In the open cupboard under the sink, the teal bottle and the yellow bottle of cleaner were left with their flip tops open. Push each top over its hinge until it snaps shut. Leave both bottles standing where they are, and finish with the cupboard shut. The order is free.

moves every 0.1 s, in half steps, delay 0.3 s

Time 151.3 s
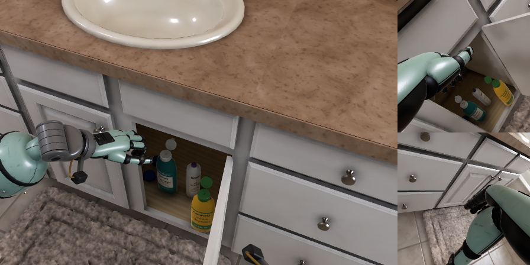C547 R555666305500600500592500538096t515488623i521606624m504606625r487607622e543616213 L464694397510598516427518434000t565405579i523420605m505416611r487422606e368691357

L525584559516472492500
L525580563517472493500
L525578568515472494500
L524574572515472494500
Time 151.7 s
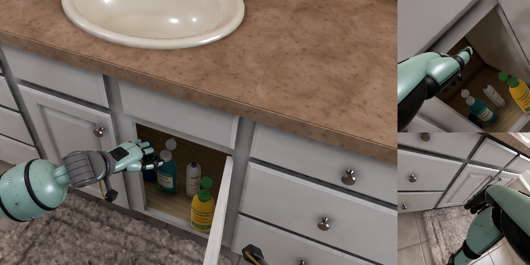C547 R555666305500600500592500538096t515488623i521606624m504606625r487607622e543616213 L470713408511596527444529422000t565405579i523420605m505416611r487422606e374701351

L523572575516474496500e584540490
L524568577516474496500e589532497
L523566579516474496500
L521560580514476497500
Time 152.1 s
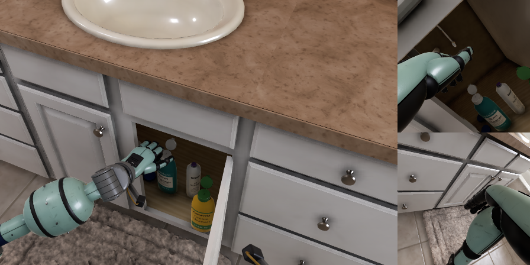C547 R555666305500600500592500538096t515488623i521606624m504606625r487607622e543616213 L475728421509592538460538417000t565405579i523420605m505416611r487422606e385709347

L519554581512478497500
L516544567510482498500
L511530549508486499500
L504514531
